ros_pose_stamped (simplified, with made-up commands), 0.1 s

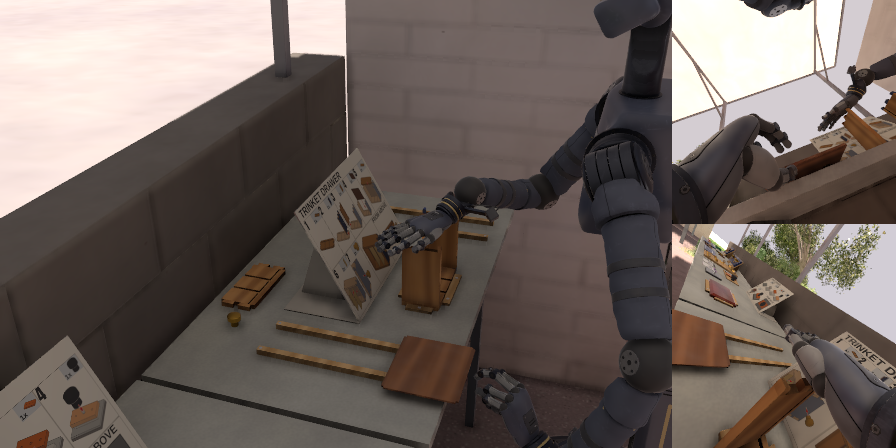R 467 131 130, 23 39 -89, 51 73 45, 28, tips 55 104 74, 26 141 100, 4 154 102, -18 144 97, -40 122 85. L 258 358 20, 92 -39 0, 0 0 -100, 26, tips 15 -26 125, 24 -67 125, 6 -67 125, -10 -40 66, -22 -39 60. Base. Camera 83 1505 946, 34 -83 -45, -93 -37 -3
right_pose: {position: {x: 0.4670, y: 0.1313, z: 0.1300}, orientation: {x: 0.286, y: 0.929, z: 0.226, w: 0.056}}
right_gripper: {position: 0.0283}
right_thumb: {thumb_x: 0.0555, thumb_y: 0.1040, thumb_z: 0.0743}
right_index: {index_x: 0.0265, index_y: 0.1411, index_z: 0.1001}
right_middle: {middle_x: 0.0040, middle_y: 0.1535, middle_z: 0.1017}
right_ring: {ring_x: -0.0175, ring_y: 0.1440, ring_z: 0.0974}
right_little: {little_x: -0.0400, little_y: 0.1225, little_z: 0.0851}
left_pose: {position: {x: 0.2580, y: 0.3576, z: 0.0203}, orientation: {x: -0.391, y: 0.588, z: -0.591, w: 0.390}}
left_gripper: {position: 0.0259}
left_thumb: {thumb_x: 0.0151, thumb_y: -0.0264, thumb_z: 0.1245}
left_index: {index_x: 0.0236, index_y: -0.0671, index_z: 0.1251}
left_middle: {middle_x: 0.0064, middle_y: -0.0674, middle_z: 0.1249}
left_ring: {ring_x: -0.0098, ring_y: -0.0405, ring_z: 0.0659}
left_little: {little_x: -0.0217, little_y: -0.0395, little_z: 0.0600}
base: {forward: 0.0000, left: 0.0000, turn_left: 0.000}

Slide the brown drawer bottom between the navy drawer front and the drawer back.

right_pose: {position: {x: 0.4662, y: 0.1312, z: 0.1304}, orientation: {x: 0.286, y: 0.929, z: 0.227, w: 0.056}}
right_gripper: {position: 0.0285}
right_thumb: {thumb_x: 0.0560, thumb_y: 0.1035, thumb_z: 0.0744}
right_index: {index_x: 0.0264, index_y: 0.1438, index_z: 0.0963}
right_ring: {ring_x: -0.0176, ring_y: 0.1441, ring_z: 0.0974}
right_little: {little_x: -0.0401, little_y: 0.1225, little_z: 0.0851}
left_pose: {position: {x: 0.2654, y: 0.3543, z: 0.0191}, orientation: {x: -0.390, y: 0.590, z: -0.591, w: 0.388}}
left_thumb: {thumb_x: 0.0155, thumb_y: -0.0267, thumb_z: 0.1248}
left_middle: {middle_x: 0.0064, middle_y: -0.0676, middle_z: 0.1250}
left_ring: {ring_x: -0.0101, ring_y: -0.0404, ring_z: 0.0667}
left_little: {little_x: -0.0215, little_y: -0.0395, little_z: 0.0602}
